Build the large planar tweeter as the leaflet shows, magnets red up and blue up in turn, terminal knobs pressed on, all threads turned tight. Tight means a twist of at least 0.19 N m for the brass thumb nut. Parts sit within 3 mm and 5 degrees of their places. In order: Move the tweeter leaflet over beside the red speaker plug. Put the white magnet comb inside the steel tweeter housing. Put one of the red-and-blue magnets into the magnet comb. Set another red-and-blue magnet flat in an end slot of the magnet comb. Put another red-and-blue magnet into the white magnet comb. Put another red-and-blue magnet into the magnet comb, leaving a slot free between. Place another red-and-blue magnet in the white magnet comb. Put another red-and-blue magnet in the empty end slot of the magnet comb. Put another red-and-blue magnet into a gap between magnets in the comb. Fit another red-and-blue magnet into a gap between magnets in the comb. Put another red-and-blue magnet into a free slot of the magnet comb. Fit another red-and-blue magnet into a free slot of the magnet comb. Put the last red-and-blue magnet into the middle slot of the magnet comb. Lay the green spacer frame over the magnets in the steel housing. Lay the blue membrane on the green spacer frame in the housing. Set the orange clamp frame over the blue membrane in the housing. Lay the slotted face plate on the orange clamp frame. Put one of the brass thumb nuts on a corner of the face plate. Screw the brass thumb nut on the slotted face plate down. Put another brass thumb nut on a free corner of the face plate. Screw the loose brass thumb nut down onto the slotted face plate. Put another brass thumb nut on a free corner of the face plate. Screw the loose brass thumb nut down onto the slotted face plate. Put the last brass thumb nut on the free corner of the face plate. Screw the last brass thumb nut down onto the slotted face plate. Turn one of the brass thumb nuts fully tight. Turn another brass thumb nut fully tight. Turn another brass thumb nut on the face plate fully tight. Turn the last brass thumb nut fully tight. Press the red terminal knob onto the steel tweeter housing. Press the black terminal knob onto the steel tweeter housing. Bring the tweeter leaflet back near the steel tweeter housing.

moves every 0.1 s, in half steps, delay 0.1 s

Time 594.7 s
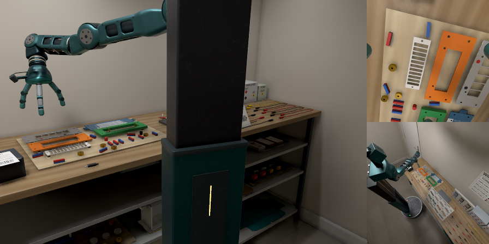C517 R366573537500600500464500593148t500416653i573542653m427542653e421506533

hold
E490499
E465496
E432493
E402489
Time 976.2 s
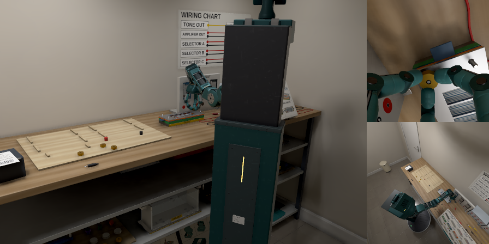C517 R520610688499600500455499411017t500483649i516509650m487508649e545577620

R500500500499610498500t500499500i499500500m500500501
R500500500501546497500i501500500m499500500
R499500498502454499500
R499500498500402500500
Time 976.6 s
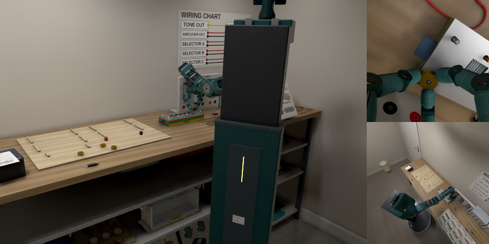C517 R520610688500600500431500428021t500481650i517510650m485509650e542572622

R502500499500388500500t500496502i502501501m497502502
R503500501500386500500t500509497i486492494m513493494
R503500501500390500500t500521489i472484482m526485482
R501500502503454501500t500528483i466480473m534481472
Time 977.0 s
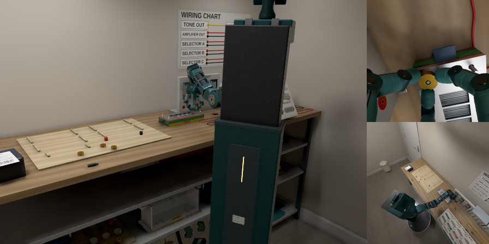C517 R520611688501600499508499400018t500482650i516509650m486508650e550582619

R503498501501546502500
R502498499500600500500t500524484m532482473
R502498499500614500500t500522486i470483476m529483477
R502498499500614500500t500510495i485491492m514492492
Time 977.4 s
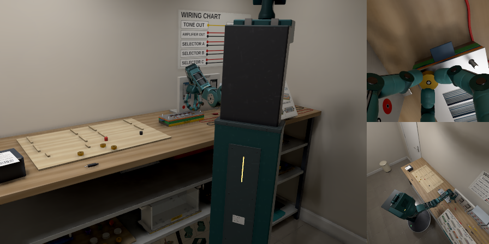C517 R520611688499600500454500411017t500483649i516509650m487508649e545577620

R500498500500610500500t500499500i499500500m500500501
R500498500501546497500t500499500i501500500m499500500
R499498498501454497500
R499500498500402500500
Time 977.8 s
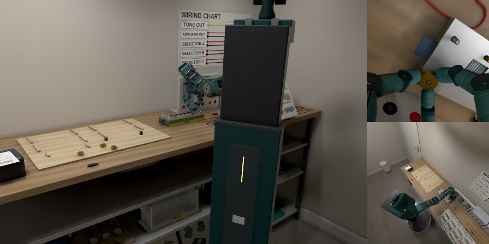C517 R520610688500600500431500428021t500481650i518510651m485509650e542571622

R502500499500388500500t500496502i502501501m498501501
R503500501500386500500t500509496i486492493m514492493
R503500501501390502500t500522489i472484482m527484482
R503500501501456502500t500528483i466480472m534480472
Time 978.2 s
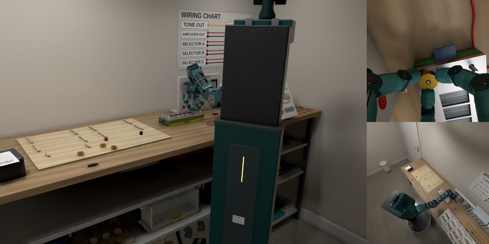C517 R520611688500600500508500400018t500483650i516509650m486508650e550582619

R503500501500546500500t500525484
R502498499500598500500t500524485
R502498499500612500500t500522487i469482476m529483477
R502498499500614500500t500510495i484491492m515492492
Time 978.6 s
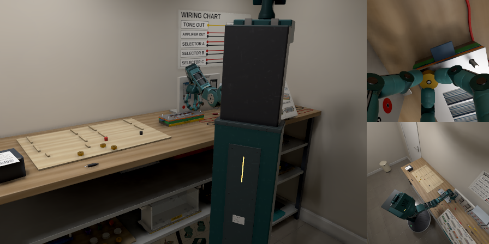C517 R520611688499600500455499411016t500484649i516509650m487507649e545577620

R502498499500612500500t500499500i499500500m500500501
R501498497501546497500t500499500i501500500m499500500
R499500498501454497500
R499500498500402500500
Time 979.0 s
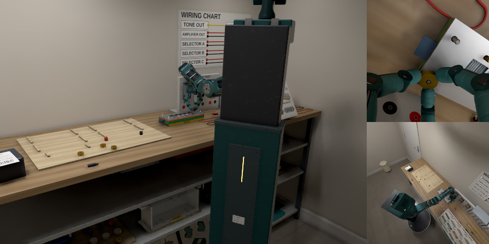C517 R520610688500600500425500434021t500481650i518510651m485509651e541568623

R504500499500388500500t500496502i502501501m498501501
R502500499500388500500t500509497i486492493m514492493
R503500501500390500500t500522488i472484481m528484480
R501500502500454500500t500528483i466480473m535480471
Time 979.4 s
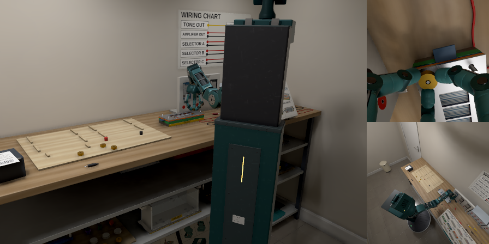C517 R520611688500600500508500400018t500483650i516509650m486508650e550582619

R503498501501546502500
R503498501501600502500t500524485m532482473
R502498499500612500500t500520488i472484480m527484479
R502498499499614498500t500509496i486492493m513492493
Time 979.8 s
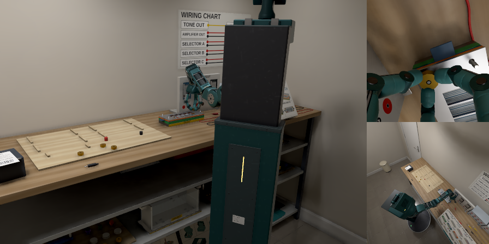C517 R520611688499600500464499407016t500483650i516509650m487507650e547580619

R502498499499610498500t500499500i500500501m501500500
R502498499502544499500i501500500m499500500
R499500498502454499500t500499499
R499500498500402500500i500500499
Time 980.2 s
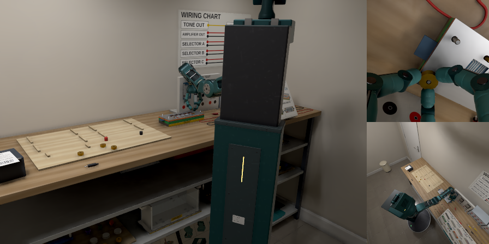C517 R520611688500600500431500428021t500481650i518510651m485509651e542572622

R502500499500388500500t500496502i502501501m499501501
R503500501500388500500t500509497i486492494m514492493
R503500501500390500500t500522489i472484481m528484480
R503500501502454499500t500528483i466480472m535480470
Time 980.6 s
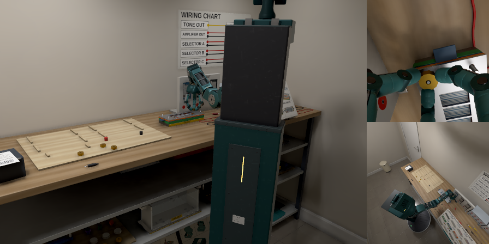C517 R520611688500600499507499400018t500483650i516509650m486508650e550582619

R503498501501546502500t500525484
R502498499501598502500t500524485
R502498499500614500500t500522487i469482476m530483475
R502498499500614500500t500510495i484491491m515491491
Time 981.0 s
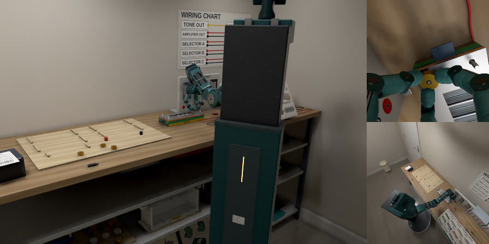C517 R520611688499600500454500411016t500484649i516509650m487507650e545577620

R502498499500610500500t500499500i500500501m500500501
R501498497499546498500t500499500i501500500m499500500
R499498498499454498500t500499500
R499500498500402500500i500500499
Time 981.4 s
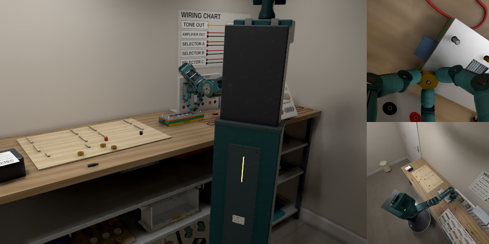C517 R520611688499600500431499428021t500481650i518510651m485509651e542571622

R502500499502388499500t500496502i502501501m499500501
R502500499502386499500t500509496i486492493m515491492
R503500501500388500500t500522489i472484482m528484480
R503500501501422502500t500528483i466480473m535480470
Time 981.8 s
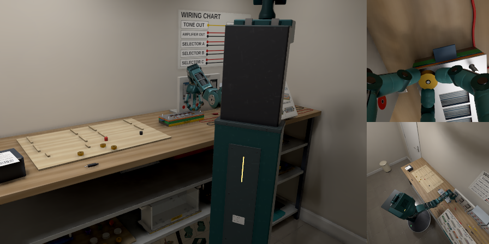C517 R520611687501600500508500400018t500483650i516509650m487508650e550582618

R503498503501466502500
Rt500524485i466480473
hold
Rt500522487i468482476m530483475
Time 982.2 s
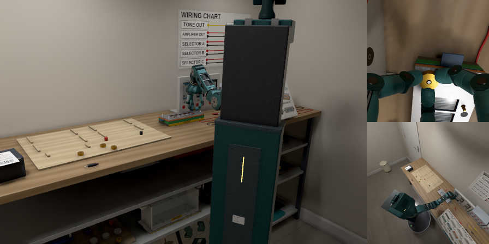C517 R519611688500600500523500403016t500484649i516509650m487507650e551583618

Rt500510495i484491492m515491491
Rt500499500i500500501m501500500
Ri501500500m499500500
Rt500499500i501501500m499500500
Rt500499499i501501499m499500499
Rt500496500i503502500m498501499
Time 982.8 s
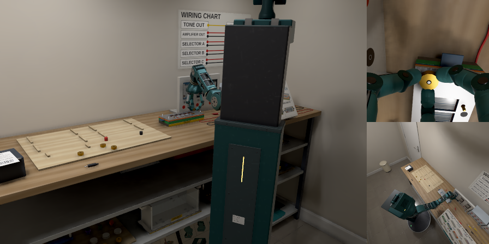C517 R520611688500600500523500403021t500482650i518510651m484509651e551583619

Rt500492502i506503501m493504500
Rm491505500
Rt500495502m493504501
Rt500498501i501501501m498501501
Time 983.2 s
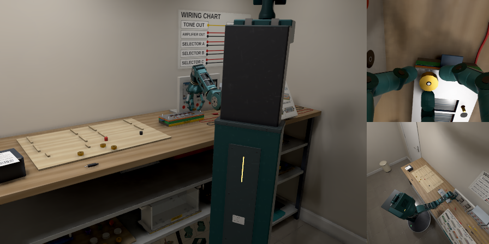C517 R520611688500600500523500403034t500475651i523513651m478513651e551583619

Rt500502501i498499501m502499501
R499498498
Rt500501500i499499500m501499500
Rt500509496i488493495m511493495
